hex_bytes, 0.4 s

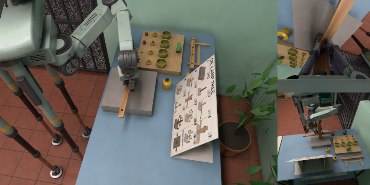R -81 866 680, -6 95 30, -97 1 -23, 19. Base. Camera 1033, -3 82 58, 100 4 0

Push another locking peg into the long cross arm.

802801804800800800B77800800800
